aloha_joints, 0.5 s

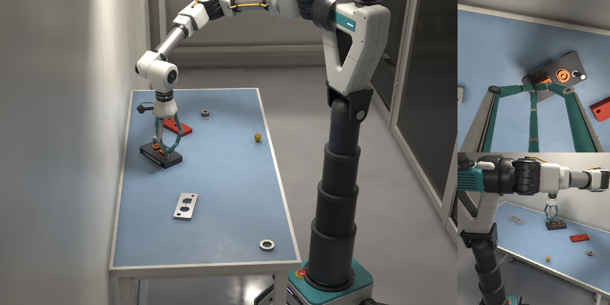R joints 71 60 -96 86 -99 67 -17, 500 -344 905, 0 1 -100, -72 -70 -1, 5, tips 0 -9 199, 7 4 200, -8 4 200. Torso joints 527. Base. Camera 1282 1504 2113, -42 -75 -52, -88 48 1
[1.235, 1.056, -1.670, 1.498, -1.720, 1.166, -0.289, 0.03, 0.000, -0.009, 0.199, 0.007, 0.004, 0.200, -0.008, 0.004, 0.200, 0.527, 0.000, 0.000, 0.000]

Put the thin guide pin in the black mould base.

[1.222, 1.050, -1.672, 1.486, -1.723, 1.151, -0.293, 0.00, 0.000, -0.004, 0.197, 0.000, -0.001, 0.197, 0.001, -0.001, 0.196, 0.527, 0.000, 0.000, 0.000]
